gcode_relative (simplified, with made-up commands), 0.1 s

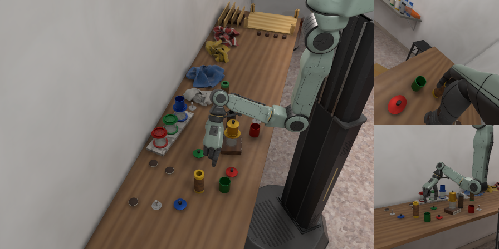R 434 -56 987, 0 -1 -100, 59 81 -1, 49, tips 19 9 149, 20 102 150, 8 52 89, -13 48 80. Base. Camera 902 842 2180, -25 -67 -70, -93 38 -3

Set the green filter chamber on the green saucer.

G91 G1 X-1.0 Y22.4 Z-7.5 A-0.2 B0.0 C3.5 S49.3
